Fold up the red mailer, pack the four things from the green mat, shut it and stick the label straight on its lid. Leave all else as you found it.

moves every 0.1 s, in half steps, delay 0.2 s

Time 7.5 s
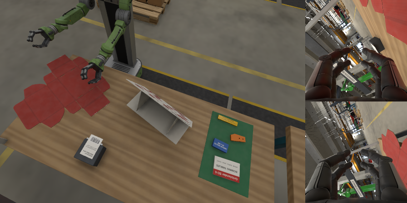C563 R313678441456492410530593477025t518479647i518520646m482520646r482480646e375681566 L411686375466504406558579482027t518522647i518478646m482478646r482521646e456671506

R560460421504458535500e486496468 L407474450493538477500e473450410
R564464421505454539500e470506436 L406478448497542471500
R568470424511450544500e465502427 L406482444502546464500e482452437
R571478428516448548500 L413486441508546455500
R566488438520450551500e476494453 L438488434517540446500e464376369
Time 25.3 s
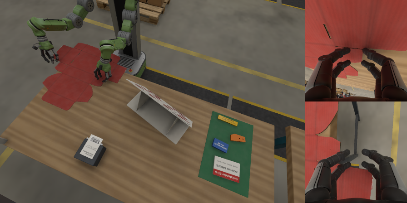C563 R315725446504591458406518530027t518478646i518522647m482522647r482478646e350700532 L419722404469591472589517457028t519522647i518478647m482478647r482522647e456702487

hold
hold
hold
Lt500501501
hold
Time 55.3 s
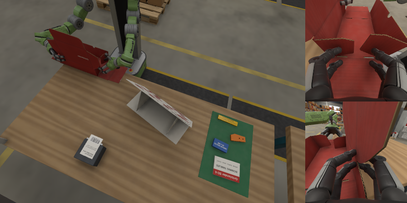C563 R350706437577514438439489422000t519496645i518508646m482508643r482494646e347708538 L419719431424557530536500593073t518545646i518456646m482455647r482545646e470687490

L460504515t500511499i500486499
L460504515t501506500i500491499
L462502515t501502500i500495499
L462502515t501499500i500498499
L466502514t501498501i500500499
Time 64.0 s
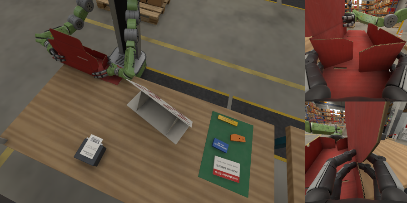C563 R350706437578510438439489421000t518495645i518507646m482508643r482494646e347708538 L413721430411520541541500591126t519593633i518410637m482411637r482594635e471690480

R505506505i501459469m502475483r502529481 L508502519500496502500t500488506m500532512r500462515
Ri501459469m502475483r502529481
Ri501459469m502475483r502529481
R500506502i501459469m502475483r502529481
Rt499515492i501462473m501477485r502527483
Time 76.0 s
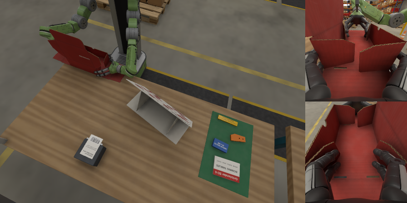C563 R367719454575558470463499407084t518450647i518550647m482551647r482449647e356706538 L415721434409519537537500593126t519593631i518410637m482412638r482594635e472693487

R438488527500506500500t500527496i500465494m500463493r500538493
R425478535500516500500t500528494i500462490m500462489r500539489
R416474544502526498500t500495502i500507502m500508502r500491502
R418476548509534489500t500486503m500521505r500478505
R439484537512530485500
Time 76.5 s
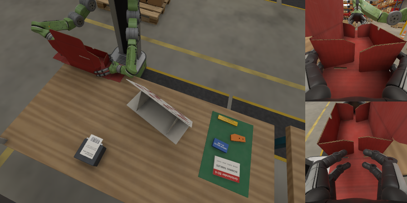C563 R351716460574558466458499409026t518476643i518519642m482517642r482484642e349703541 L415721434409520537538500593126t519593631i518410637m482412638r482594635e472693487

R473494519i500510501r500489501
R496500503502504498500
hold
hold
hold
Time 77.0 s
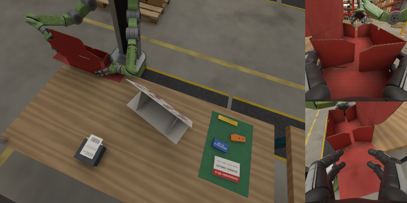C563 R338712468570555455442508419059t518462646i518537647m482537647r482463647e346702548 L415721434409520537538500593126t519593631i518410637m482412638r482594635e472693487

L500502502500500500500
hold
hold
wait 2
R491500509505508491500 L500502502500500502500
R484498518512518481500 L500504502500500504500
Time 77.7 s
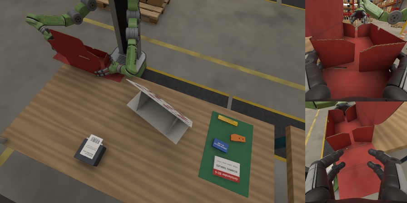C563 R339712467570556455442508419059t518462646i518538647m482538646r482463647e346702548 L415721434409520537538500593126t519593631i518410637m482412638r482594635e472693487

R479498522515522476500
R479498522515522476500 Li500521510
R477502523520526470500
R476502527524530465500
R476502529527532461500
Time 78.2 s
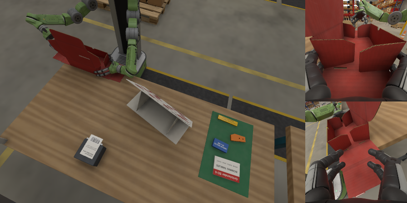C563 R335711471571549450434525429059t518462646i518538647m482538646r482463647e345703551 L415721434409519537538500593126t519593631i518410637m482412638r482594635e472693486

R476500529527534461500
R476502531527534461500
R476502531527534461500
R476502531527534461500
R476502529527534461500
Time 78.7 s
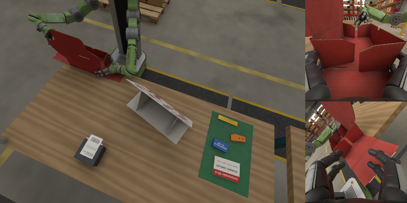C563 R328711478570538439432562460059t518462646i518538647m482538646r482463647e346704559 L415721434409519537538500593126t519593632i518410637m482412638r482594635e472693486

R476502529527532461500
R476500529527532461500
R478500532527534463500 Lm500535513
R478502532527534463500e519508525
R478510530527532461500e517510522 L500504502
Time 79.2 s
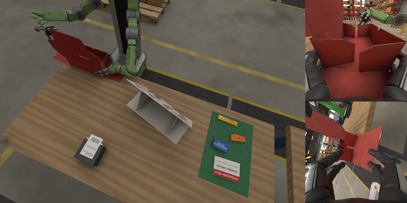C563 R321710485562530427453588497059t518462646i518538647m482538646r482463647e350705567 L415721434409519537538500593126t519593631i518410637m482412638r482594635e472693486

R478524528525530463500
R485558520517522474500
R493590511510512487500
R497608506
R500612504
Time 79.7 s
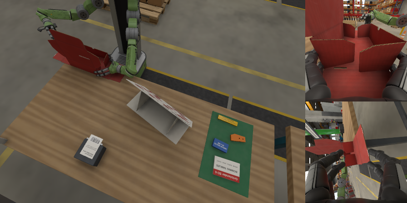C563 R315716492550530418486595526059t518462646i518538647m482538646r482462647e355708572 L415721434409519537538500593126t519593632i518410637m482411638r482594635e472693486

R502612502
R506604501
R530566488
R552524472
R558502471
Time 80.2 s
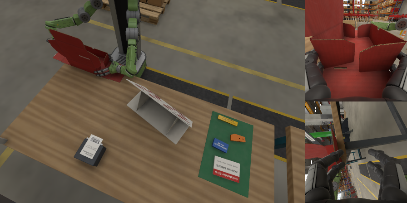C563 R315744493549529418489596527059t518462646i518538647m482538646r482462647e355714573 L415721434409519537538500593126t519593631i518410637m482412638r482594635e472693486

R547496476
R528492487
R511482495
R500462500
R496446501
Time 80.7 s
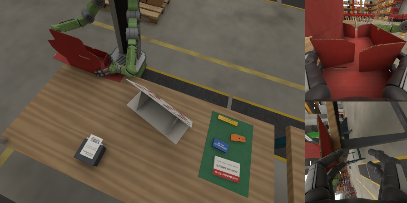C563 R327746487549530418488595528059t518462646i518538647m482538646r482462647e363717574 L415721434409519537538500593126t519593632i518410637m482411638r482594635e472693486

R492434503
R492436503
R496438500r500499500
R502442498
R513446492 Li500521510
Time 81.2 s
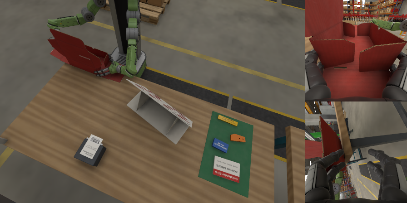C563 R326732487548530418488595528059t518462646i518538647m482538646r482463647e364713574 L415721434409519537537500593126t519594631i518410637m482411638r482594635e472693486

R524446485498498500500
R530448482496496500500e504494497
R532448482496496500500e503496494
R531450480496496500500r500498500 Lm500534512
R531454476496496501500
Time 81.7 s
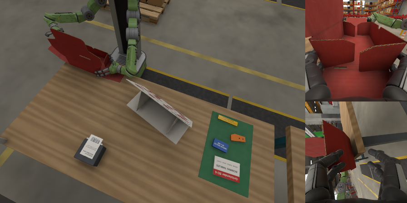C563 R330718484550529418488596527059t518462646i518538647m482538646r482463647e365710574 L415721434409518537537500593126t519594631i518410637m482412638r482594635e472693486

R530464465493494505500
R530472455491494507500
R530476449489494507500
R533474448489496509500
R533478448491496509500r500498500
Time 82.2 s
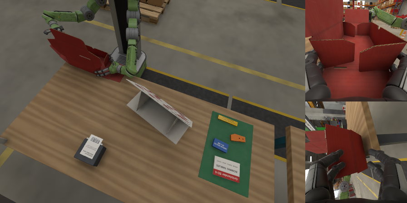C563 R338706476552527419484596522059t518462646i518538647m482538646r482463647e365709571 L415721434409518537537500593126t519594631i518410637m482411638r482594635e472693486

R533480448493496511500
R531488445495496509500r500498500
R531490443497496510500r500498500
R533494442499496512500
R531494445499498512500
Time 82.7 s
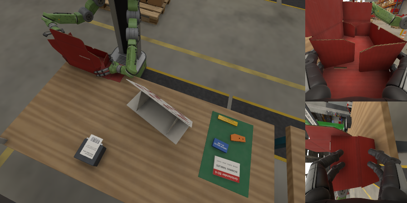C563 R346701461554526420475596514059t518462646i518538647m482538646r482462646e363708565 L415721434409519537537500593126t519594631i518410637m482411638r482594635e472693486

R520496466
hold
hold
hold
R511504493508500519500
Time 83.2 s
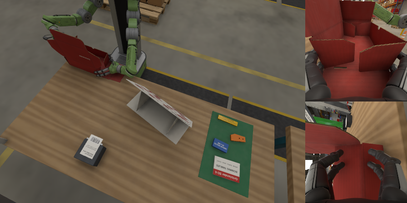C563 R351699451554528421468594512059t518462646i518538647m482538646r482461646e362706559 L415721434409519536537500593126t519594631i518410637m482411638r482594635e472693487

R520506488513500538500r500500501
R522506485516500546500
R522510487518502547500
R520516488518502547500 Lt499495503
R519524490519500545500
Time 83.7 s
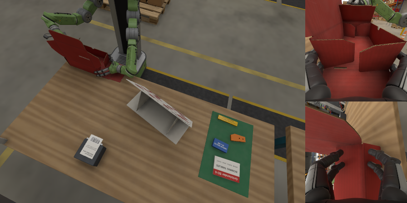C563 R354700449547545424450585519059t518462646i518538647m482538646r482461647e363704556 L415721434409519536537500593126t519593632i518410637m482411638r482594635e472693487

R517532492517500540500m500499500r500501500
R515538494514502536500t500501500i500499500m500499500r500503500
R508544497508504531500t500503500i500495499m500496500r500505499
R502546500505504529500t500507499i500490498m500490499r500510499 Lt500496503i500515508m500525511r500460516
R500540502501504526500m500491499r500510499 Lt500499501i500505503m500508504r500487507
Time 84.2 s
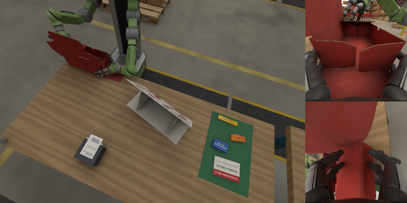C563 R358706446525568432424558529059t518462646i518538647m482538646r482459647e367701552 L415721434409519536537500593126t518593632i518410637m482411638r482594635e472693487

R500528500497506526500 Lt500501500i500500499m500499500r500501500
R498518500495506526500t500501500i500498500 Lt500501499i500500499m500499499r500502499
R498514500495506526500
R498512500497506524500t500506500i500493500m500492499r500510499 Lt500501499i500500499m500496497r500503497
R498510502497504524500t500508500i500491499m500490499r500512499 Lt500498502i500505503m500501500r500498501
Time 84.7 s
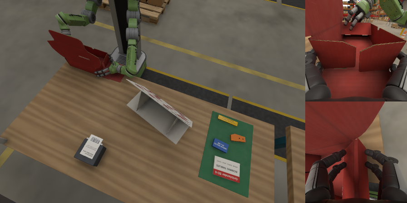C563 R357714446506572431414539533043t518469645i518528645m482530646r482466646e372706555 L415721434409519537537500593126t518595631i518407635m482408636r482596634e472693487

R498506502495504524500t500509499i500490498m500490498r500513498 Lt500496503i500507504m500504502r500496502
R500504500495504524500t500509498i500489497m500488497r500515497 Lt500495504
R500504500497504524500t500509498i500489498m500486497r500516497 Lt500497503i500505504m500503502
R498502500495502524500t500508498i500490497m500485496r500515496 Lt500499501i500503502m500499500r500501500
R498504498495502522500t500493502i500510503m500504502r500497502 Li500502501m500498499r500501499
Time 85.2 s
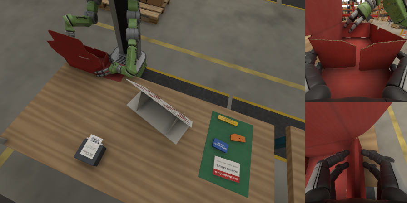C563 R357715445489569429409522535024t518479645i518518644m482523645r482475645e376709557 L415721434409519537538500593126t518595631i518409635m482409636r482595634e472693487

R499504496496500520500t500491503i500513504m500508503r500493503 L498502504500500500500t501500500i500501501r500502499
R497502494496500520500t500491503i500515504m500510503r500491503 Lm500499499
R495506495498500518500i500505501 Lt500501500i500501501m500498499r500502499
R496504498499502512500i500499499m500501500 Lm500498499r500501499
Ri500497499m500498499 Lt499500500i500501500
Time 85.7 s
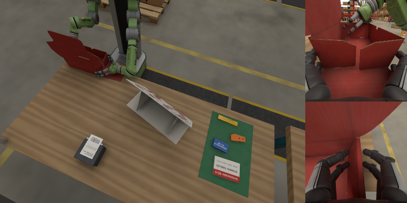C563 R356716444475563427407505536034t518476646i518526647m482525647r482473647e378711559 L415722434409518537537500593126t519595631i518408635m482407635r482597633e472694487

Rr500502500 L500500502t500499501i500496498m500499499r500499500
Lt500499500i500495497m500498498
Rr500503500 Lt500500499i500495497
Rm500498500r500504499 Lt500500499i500498499
Rr500504499
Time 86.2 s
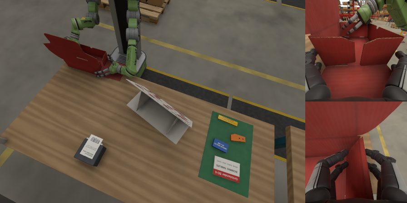C563 R355716443471562427407500536035t518475647i518526647m482526647r482471648e378712559 L415722434409518537537500593126t518595632i518405634m482405633r482597632e472694487

Rr500505499 L498500504
hold
Rm500497500r500505499
Rr500505499 L500500502
Rr500506499
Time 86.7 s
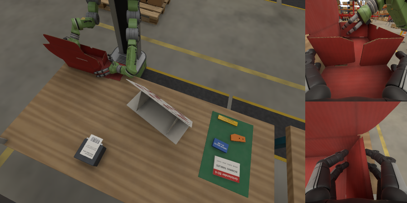C563 R355716443471562427407500536035t518475647i518526647m482526647r482473647e378712559 L414721434409518537537500593126t518595631i518403632m482404633r482597632e472694487

R498502504t500505500i500495500m500499499r500502499
R494502503
R494502503t500505500i500499500
Rt500505500i500501500r500501500
Rt500505500e499510496
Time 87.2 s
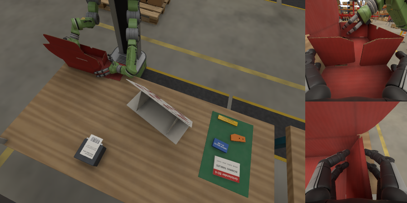C563 R355716444471562427407500537028t518479647i518523647m482525646r482472647e378712559 L414721434409518537537500593126t518595631i518403632m482404633r482597632e472694487

R498502502t500505500m500501501
Rt500505500
R500502502500498500500t500505500
R500502502t500505500
Rt500503498i500494498m500494498r500507498
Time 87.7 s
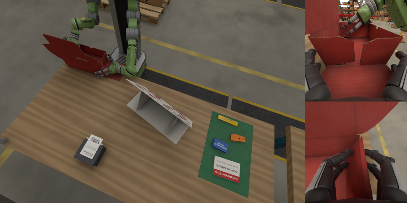C563 R354716444471562427407500536023t518486647i518525647m482526647r482472647e378713559 L414721434409518537537500593126t518595631i518403632m482404633r482597632e472694487

Rt500511495i500481494m500481494r500519494
Rt500518490i500469487m500470487r500530488
Rt500518491
Rt500516492i500480492m500481493r500515495
Rr500514495
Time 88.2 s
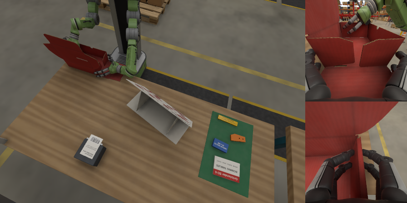C563 R354716444472562427407500536011t518491645i518518645m482518645r482483644e378713559 L414721434409518537537500593126t518595631i518403632m482404633r482597632e472694487

Rr500513495 L500500502
Li500501500
Rt500508497i500490497m500490497r500507498
Rt500501500i500499500m500499500r500501500
Rt500499500i500501500m500501500r500499500
Rt500499500i500501500m500501500r500499500
Rt500498499i500502499m500502499r500498499
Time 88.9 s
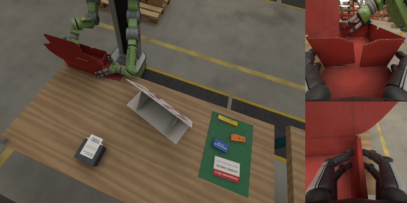C563 R354716444472562426407500536013t518490646i518519645m482519646r482482645e378713559 L414721434409518537537500593126t518595631i518404633m482404633r482597632e472694487

Rt500498499i500502499m500502499r500498499
Rt500487500i500508500m500508500r500492501
Ri500509501m500509501r500490502
Rt500490501i500507501m500507501r500489502
Ri500502501m500502501r500492502
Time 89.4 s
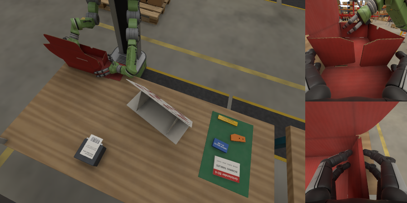C563 R354716444472562426407500536027t518481646i518524645m482525645r482475645e378713559 L414721434409518537537500593126t518595631i518404633m482404633r482597632e472694487

Rt500503501i500497501m500496501r500498501
Rr500499500
Rt500504500i500496500m500495500
Rt500505500i500495500m500495500r500501500
Rt500505500i500495500m500495500r500501500
